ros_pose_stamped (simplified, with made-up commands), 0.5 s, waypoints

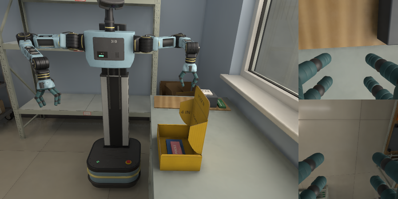R 400 -289 867, 18 14 -97, -3 99 14, 64, tips 19 -40 131, 19 40 131, -19 40 131, -19 -40 131. L 243 503 950, -1 1 -100, 10 99 1, 44, tips 19 30 131, 19 -30 131, -19 -30 131, -19 30 131. Base. Camera 1426 224 1331, -92 3 -38, 2 100 3
right_pose: {position: {x: 0.3998, y: -0.2894, z: 0.8672}, orientation: {x: -0.006, y: 0.993, z: 0.071, w: 0.090}}
right_gripper: {position: 0.0637}
right_thumb: {thumb_x: 0.0188, thumb_y: -0.0398, thumb_z: 0.1308}
right_index: {index_x: 0.0186, index_y: 0.0401, index_z: 0.1313}
right_middle: {middle_x: -0.0186, middle_y: 0.0398, middle_z: 0.1311}
right_ring: {ring_x: -0.0186, ring_y: -0.0400, ring_z: 0.1311}
left_pose: {position: {x: 0.2428, y: 0.5032, z: 0.9496}, orientation: {x: -0.052, y: -0.999, z: -0.004, w: 0.004}}
left_gripper: {position: 0.0445}
left_thumb: {thumb_x: 0.0186, thumb_y: 0.0303, thumb_z: 0.1305}
left_index: {index_x: 0.0186, index_y: -0.0304, index_z: 0.1306}
left_middle: {middle_x: -0.0186, middle_y: -0.0305, middle_z: 0.1310}
left_ring: {ring_x: -0.0186, ring_y: 0.0305, ring_z: 0.1308}
base: {forward: 0.0000, left: 0.0000, turn_left: 0.000}

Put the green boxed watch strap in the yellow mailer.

right_pose: {position: {x: 0.3998, y: -0.2897, z: 0.8326}, orientation: {x: -0.006, y: 0.993, z: 0.071, w: 0.090}}
right_gripper: {position: 0.0640}
right_index: {index_x: 0.0186, index_y: 0.0400, index_z: 0.1311}
right_ring: {ring_x: -0.0186, ring_y: -0.0398, ring_z: 0.1311}
left_pose: {position: {x: 0.2429, y: 0.5029, z: 0.9152}, orientation: {x: -0.052, y: -0.999, z: -0.004, w: 0.004}}
left_gripper: {position: 0.0447}
left_thumb: {thumb_x: 0.0186, thumb_y: 0.0304, thumb_z: 0.1306}
left_index: {index_x: 0.0186, index_y: -0.0301, index_z: 0.1306}
left_middle: {middle_x: -0.0186, middle_y: -0.0303, middle_z: 0.1310}
left_ring: {ring_x: -0.0186, ring_y: 0.0308, ring_z: 0.1309}
